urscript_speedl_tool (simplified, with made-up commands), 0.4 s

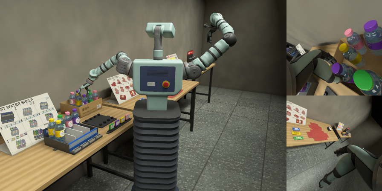R 533 148 1916, 0 100 0, 7 0 100, 81, tips 13 -10 103, 18 89 104, 3 90 105. L -509 602 1913, 0 100 0, 90 0 44, 42, tips 13 -12 105, 17 -66 105, 3 -66 105. Base. Camera 759, 0 30 95, 100 0 0

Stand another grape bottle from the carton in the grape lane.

right: speedl(in_tool([0.001, 0.000, 0.000, 0.00, 0.00, 0.00]), a=5)
right: rq_move(0)
right: set_thumb([0.000, 0.000, 0.000])
right: set_index([0.000, 0.000, 0.000])
right: set_middle([0.000, 0.000, 0.000])
left: speedl(in_tool([0.002, -0.002, 0.019, 0.00, 0.00, 0.00]), a=5)
left: rq_move(170)
left: set_thumb([0.000, -0.008, 0.000])
left: set_index([0.000, 0.012, 0.000])
left: set_middle([0.000, 0.012, 0.000])
set_base([0.000, 0.000, 0.000])
